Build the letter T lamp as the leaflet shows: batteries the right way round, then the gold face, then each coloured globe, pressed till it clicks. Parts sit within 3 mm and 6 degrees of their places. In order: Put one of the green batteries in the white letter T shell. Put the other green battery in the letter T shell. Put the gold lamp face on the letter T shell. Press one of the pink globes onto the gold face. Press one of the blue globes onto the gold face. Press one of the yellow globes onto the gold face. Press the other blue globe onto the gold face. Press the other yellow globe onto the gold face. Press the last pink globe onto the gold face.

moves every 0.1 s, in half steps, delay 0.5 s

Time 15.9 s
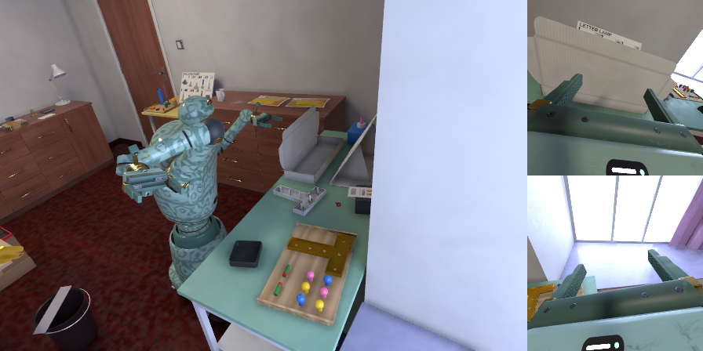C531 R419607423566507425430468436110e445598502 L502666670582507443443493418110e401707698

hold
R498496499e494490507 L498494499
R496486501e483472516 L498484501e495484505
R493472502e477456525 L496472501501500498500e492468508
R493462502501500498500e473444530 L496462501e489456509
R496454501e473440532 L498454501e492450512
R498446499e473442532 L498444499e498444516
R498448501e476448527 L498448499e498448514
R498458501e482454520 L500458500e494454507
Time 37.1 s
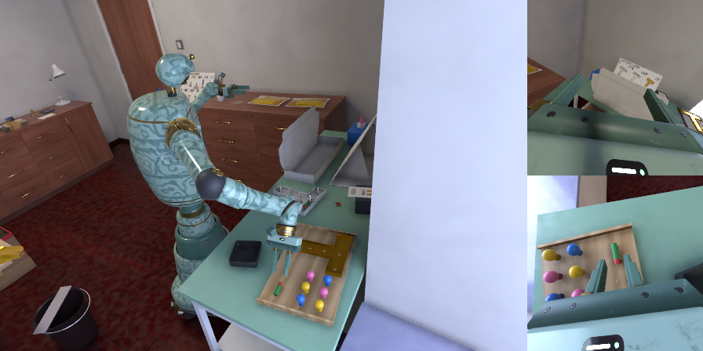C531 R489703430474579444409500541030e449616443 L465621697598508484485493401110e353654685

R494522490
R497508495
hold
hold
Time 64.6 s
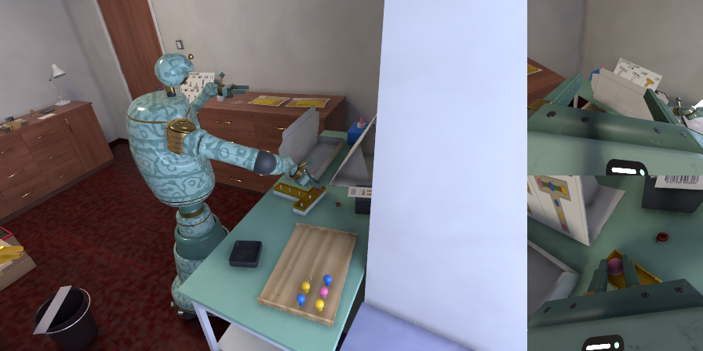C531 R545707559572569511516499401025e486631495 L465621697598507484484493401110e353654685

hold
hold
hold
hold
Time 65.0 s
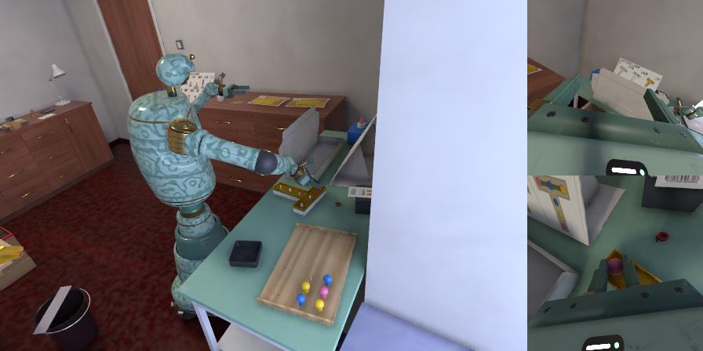C531 R545706559571570511516500401025e487630494 L466621697598508484485493401110e353654685

R500504500
R500508500500500500512
R498506499
R499502498502500501500
hold
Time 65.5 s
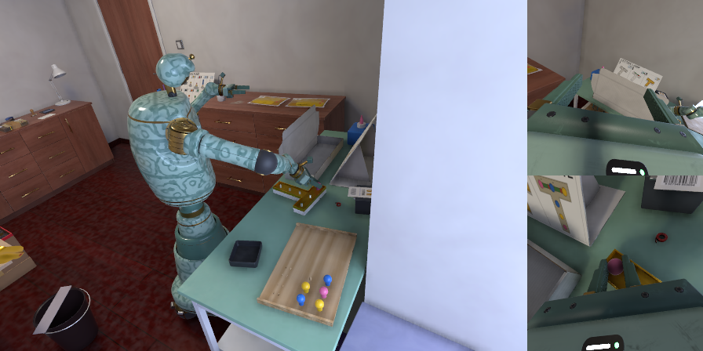C531 R544705559571570511516499401025e487630494 L466621697598508484485493401110e353654685

R498496499
R491480495
R482460483500502500500
R472452451500508500500e493468448
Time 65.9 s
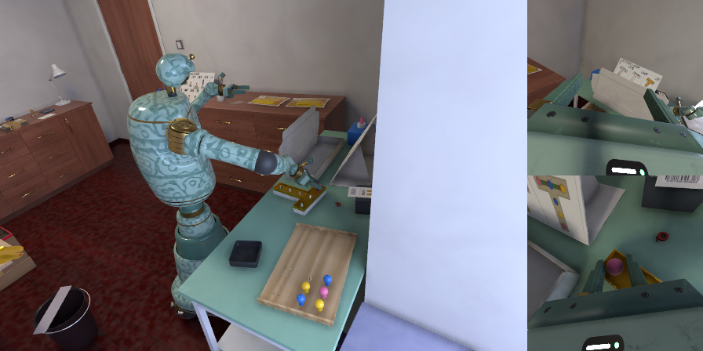C531 R544707559571570511516499401037e487631494 L466621697598508484485493401110e353654685

R464456420500512500503
R463470401500514500500
R465484393500516500500
R468494390498518501500
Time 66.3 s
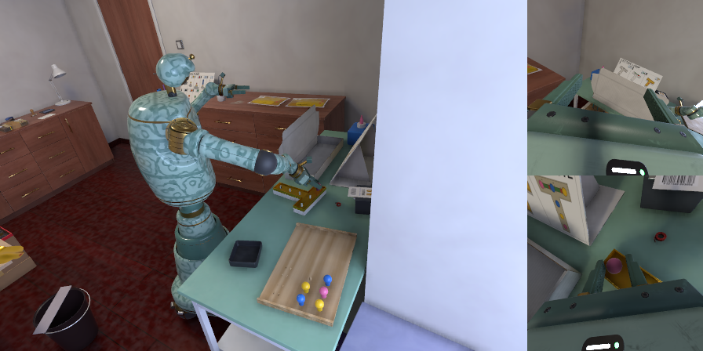C531 R542702558571570511516500401037e486628491 L466621697598508484484493401110e353654685

R468498388498518501500
R466500387500516500500
R466502387500516500500
R468502388500516500500
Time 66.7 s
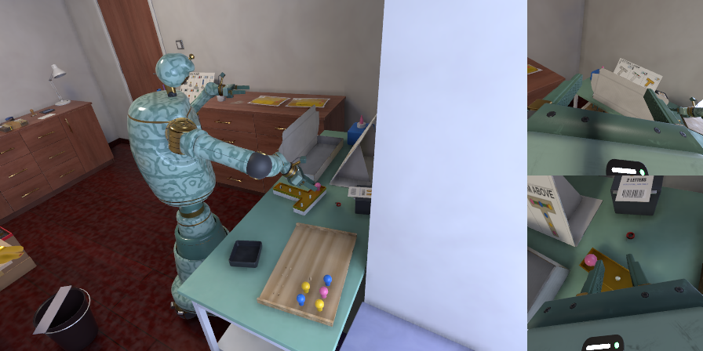C531 R534695538572570504506500400040e480623474 L466621697598508484484493401110e353654685

R468500388500518500500
R468500390500518500500
R468498390498516499500
R468498390498516499500
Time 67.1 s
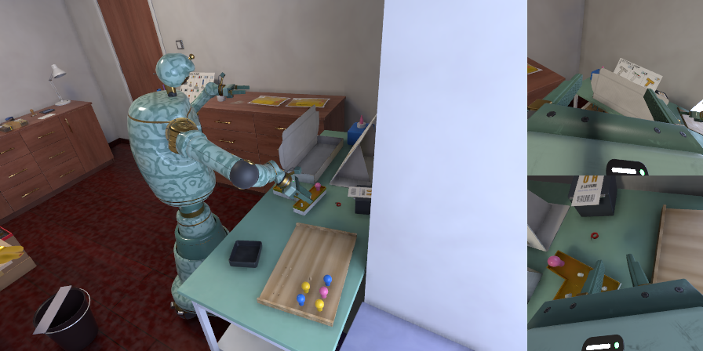C531 R527695514571570495494500400040e468620458 L466621697598508484484493401110e353654685

R468500390500516500500
R468500390500516500500
R468498390500516500500
R468498390500516500500e434476476
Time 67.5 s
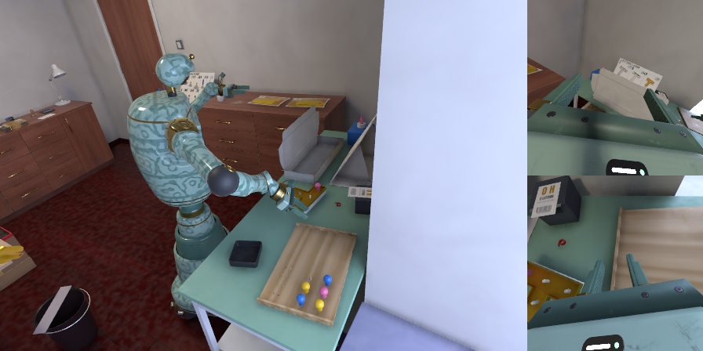C531 R519695490570570486481500402040e453615445 L466621697598508484484493401110e353654685

R466500389499518502500e435482480
R465500391499518502500
R468498390500516500500
R468502390498516499500
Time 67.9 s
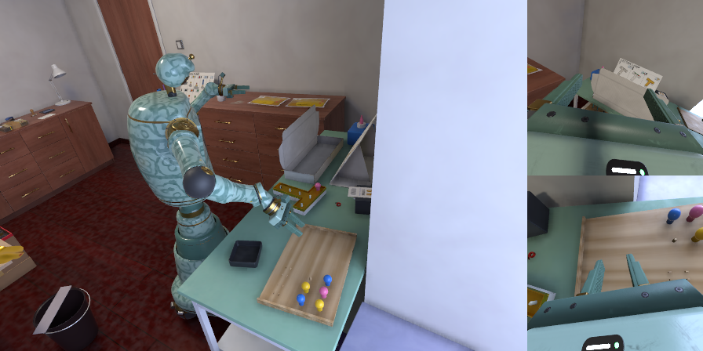C531 R512695467568570478470500405040e438609438 L466621697598508484484493401110e353654685

R470504390498516499500
R474510391500516500500
R478516397500516500500e488504499
R493524426500512500500
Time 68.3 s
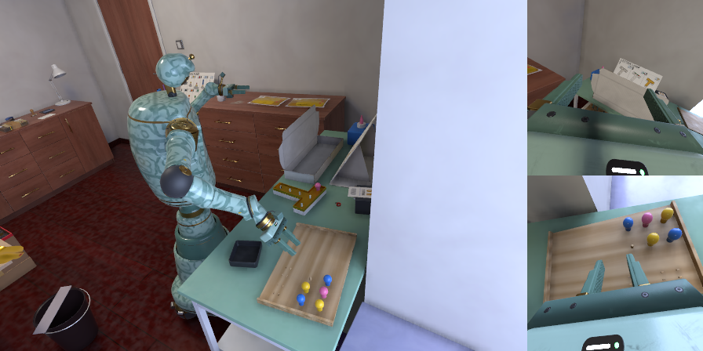C531 R504695443564571470458500409040e425605435 L465620697598508484484493401110e353654685

R505526458500506500500
R507516483
R501504496
hold
